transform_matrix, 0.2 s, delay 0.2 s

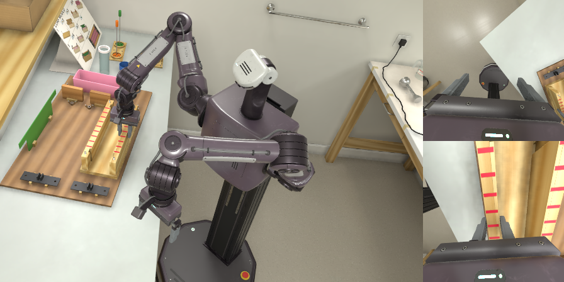R 192 -461 95, -1 0 -100, 58 -82 -1, 28. L 510 52 327, 0 0 -100, 0 -100 0, 110. Base. Camera 990 457 1280, -61 -38 -69, -65 74 17
right matrix: 0.817 0.577 -0.006 0.192 0.577 -0.817 0.004 -0.461 -0.003 -0.007 -1.000 0.095; gripper: 0.028
left matrix: 1.000 0.000 -0.002 0.510 0.000 -1.000 0.002 0.052 -0.002 -0.002 -1.000 0.327; gripper: 0.110
base: 0.000 0.000 0.000

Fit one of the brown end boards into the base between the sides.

right matrix: 0.816 0.577 -0.006 0.192 0.577 -0.816 0.004 -0.460 -0.003 -0.007 -1.000 0.108; gripper: 0.039
left matrix: 1.000 0.000 -0.001 0.510 0.000 -1.000 0.001 0.052 -0.001 -0.001 -1.000 0.327
